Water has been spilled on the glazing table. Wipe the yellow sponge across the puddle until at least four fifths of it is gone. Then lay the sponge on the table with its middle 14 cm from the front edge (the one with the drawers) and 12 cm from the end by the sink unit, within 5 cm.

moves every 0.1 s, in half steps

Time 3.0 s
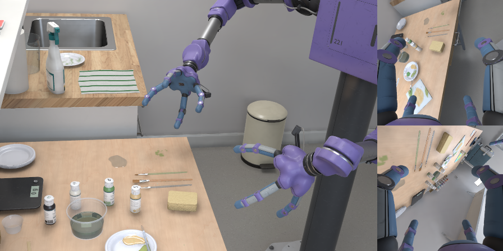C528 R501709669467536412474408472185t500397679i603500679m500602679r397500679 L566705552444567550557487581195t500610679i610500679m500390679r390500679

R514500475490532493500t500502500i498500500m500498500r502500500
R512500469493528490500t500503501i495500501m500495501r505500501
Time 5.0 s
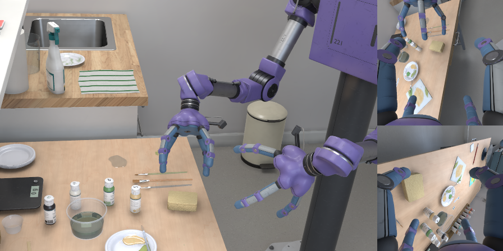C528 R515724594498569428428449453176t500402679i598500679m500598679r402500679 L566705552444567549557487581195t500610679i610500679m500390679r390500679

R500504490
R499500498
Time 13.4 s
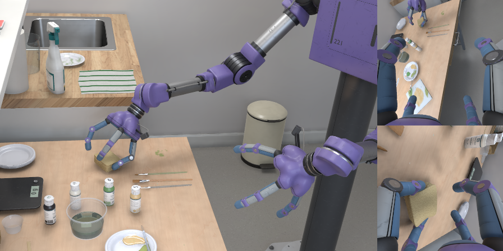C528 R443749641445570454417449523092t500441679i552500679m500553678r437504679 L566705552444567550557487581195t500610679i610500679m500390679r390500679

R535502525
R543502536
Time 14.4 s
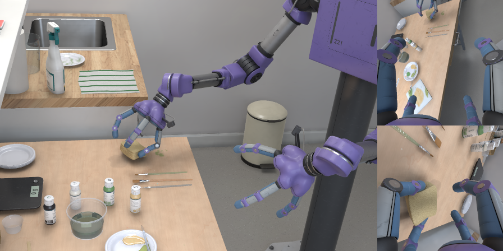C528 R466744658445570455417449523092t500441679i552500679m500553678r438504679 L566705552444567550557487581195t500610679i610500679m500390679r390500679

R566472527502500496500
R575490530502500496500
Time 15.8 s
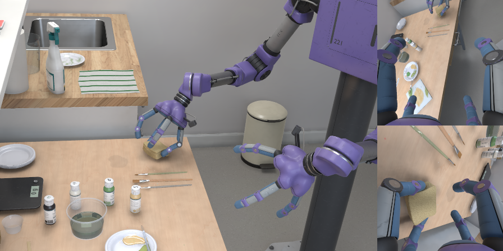C528 R484749665447573456415451521092t500441679i553500679m500553678r438504679 L566705552444567550557487581195t500610679i610500679m500390679r390500679

R499502498t500498500i507500500m500507500r501496499
R498496497t500489500i517500500m500518500r492496499
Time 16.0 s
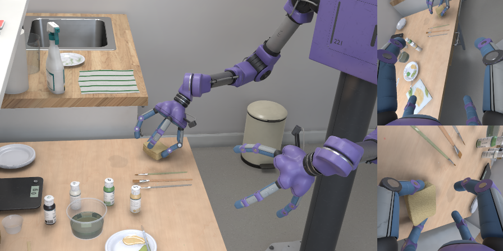C528 R484748665447573456415451521100t500437679i558500679m500558679r435504679 L566705552444567550557487581195t500610679i610500679m500390679r390500679

R498496497t500496500i509500500m500509500r499496500
R496496498t500489500i514500500m500514500r491496500
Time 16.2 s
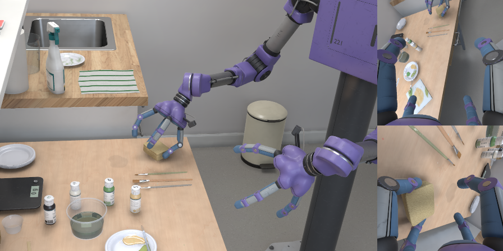C528 R484748665447573456415451521115t500431679i566500679m500566679r430502679 L566705552444567550557487581195t500610679i610500679m500390679r390500679

R497496500i507500500m500507500r495496500
R499496498t500489499i510500500m500510500r490496499
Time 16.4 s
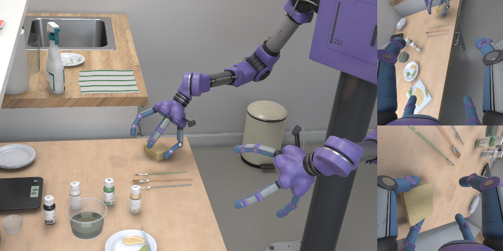C528 R484747665447573456415451521127t500425679i571500679m500572679r425501679 L566705552444567550557487581195t500610679i610500679m500390679r390500679

R499496498t500492499i507500500m500507500r492497499
R498496497t500492499i507500500m500507500r491497500
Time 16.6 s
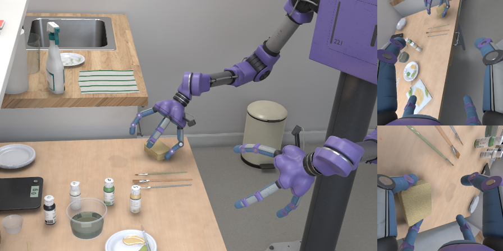C528 R483747665447573456415451521137t500419678i576500679m500576679r420499678 L566705552444567550557487581195t500610679i610500679m500390679r390500679

Rt500493500i507500500m500506500r491498500
R499498498t500499500r497501500
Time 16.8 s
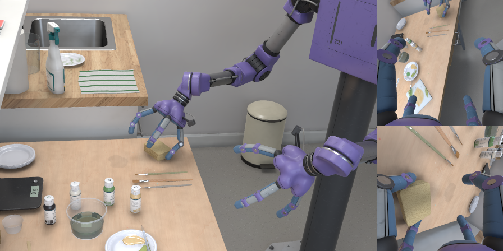C528 R483747664447573456415451521145t500415678i580500679m500580679r415498679 L566705552444567550557487581195t500610679i610500679m500390679r390500679

R497496500t500500501i505500500m500505500
R496496498
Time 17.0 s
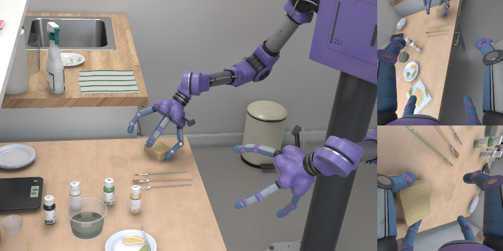C528 R483746664447573456415451521147t500416679i582500679m500582679r416499678 L566705552444567550557487581195t500610679i610500679m500390679r390500679

Rr501501500
R499498498t500501500
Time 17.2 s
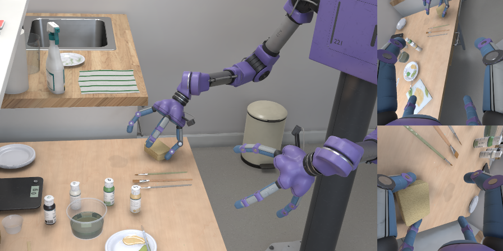C528 R483746664447573456415451521148t500416679i583500679m500583679r416499678 L566705552444567550557487581195t500610679i610500679m500390679r390500679

hold
hold
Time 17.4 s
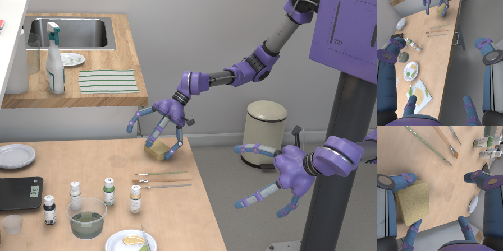C528 R483746664447573456415451521147t500417679i583500679m500584679r416500678 L566705552444567550557487581195t500610679i610500679m500390679r390500679

hold
R500490500t500498500i502500500m500502500r499500501
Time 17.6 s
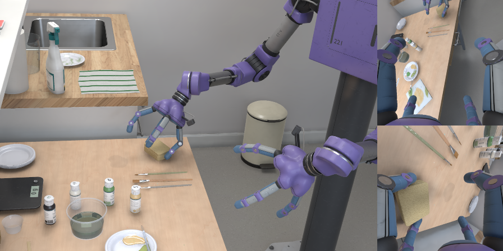C528 R483746664447573456415451521147t500417679i583500679m500584679r416500678 L566705552444567550557487581195t500610679i610500679m500390679r390500679

R501480502t500495500i505500500m500504500r496500501
R501470502i504500500m500504500
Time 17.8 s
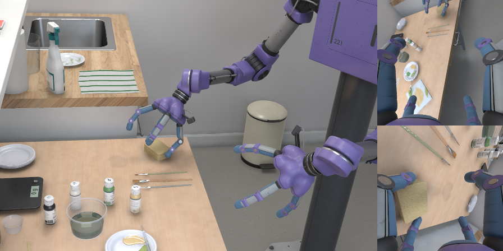C528 R483743664447573456415451521152t500414679i586500679m500586679r413500679 L566705552444567550557487581195t500610679i610500679m500390679r390500679

R501466502t500495500i505500500m500505500r495500500
R504460502m500504500
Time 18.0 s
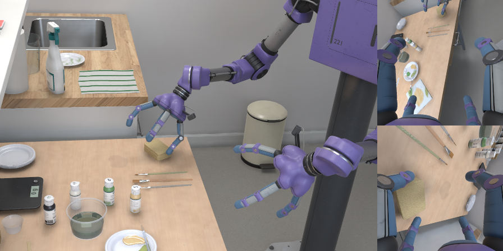C528 R483739664447573456415451521158t500411679i588500679m500588679r411500679 L566705552444567550557487581195t500610679i610500679m500390679r390500679

R509454506t500496500i505500500m500505500r496500500
R514446512t500496500m500504500r496500500
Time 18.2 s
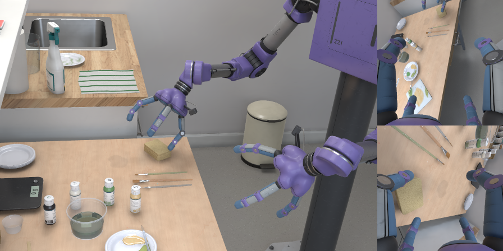C528 R484734665447573456415451521162t500409679i591500679m500591679r409500679 L566705552444567550557487581195t500610679i610500679m500390679r390500679

R519440516t500496500i505500500m500505500r496500500
R524436520t500496500r496500500
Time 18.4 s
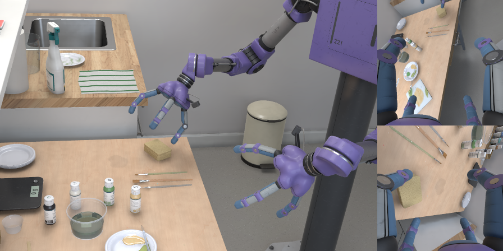C528 R486727667447573456415451521167t500406679i593500679m500594679r407500679 L566705552444567550557487581195t500610679i610500679m500390679r390500679

R525436521t500497500i504500500m500504500r496500500
R519450516m500502500
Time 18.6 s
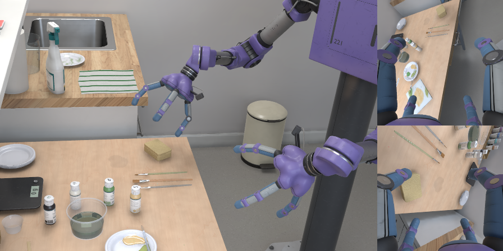C528 R489721669447573456416451522171t500404679i595500679m500596679r404500679 L566705552444567550557487581195t500610679i610500679m500390679r390500679

R511466509
R505486504
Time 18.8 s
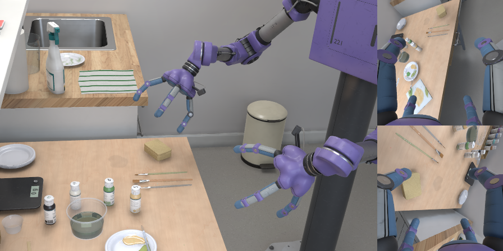C528 R490718670447573456415451521172t500404679i596500679m500596679r404500679 L566705552444567550557487581195t500610679i610500679m500390679r390500679

R501496502
hold
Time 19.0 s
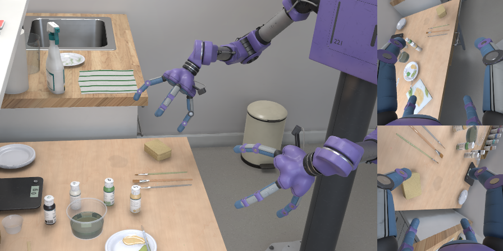C528 R490718670447573456415451521172t500404679i596500679m500596679r404500679 L566705552444567550557487581195t500610679i610500679m500390679r390500679

hold
R500500500
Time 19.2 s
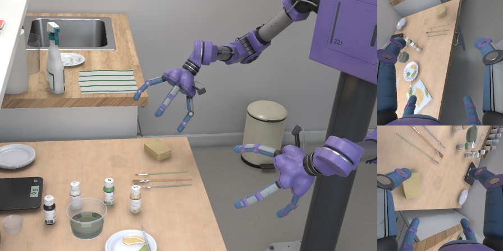C528 R490718670447573456415451521172t500404679i596500679m500596679r404500679 L566705552444567550557487581195t500610679i610500679m500390679r390500679

hold
hold
